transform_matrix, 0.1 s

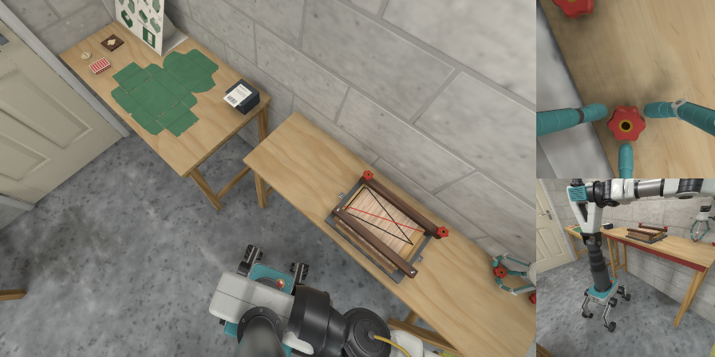R 389 -754 843, 11 -5 -99, -28 96 -8, 43, tips 0 -28 199, 25 14 199, -24 14 199. Base. Head 20 69. Camera 103 6 1788, 34 13 -93, 34 -94 -1
matrix: -0.953 -0.282 0.106 0.389 -0.289 0.956 -0.047 -0.754 -0.088 -0.076 -0.993 0.843; gripper: 0.043; thumb: 0.000 -0.028 0.199; index: 0.025 0.014 0.199; middle: -0.024 0.014 0.199
base: 0.000 0.000 0.000
head: 0.342 1.197

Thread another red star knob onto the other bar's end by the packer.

matrix: -0.953 -0.283 0.107 0.390 -0.289 0.956 -0.048 -0.753 -0.089 -0.076 -0.993 0.844; gripper: 0.041; thumb: 0.000 -0.026 0.199; index: 0.023 0.013 0.199; middle: -0.022 0.013 0.199
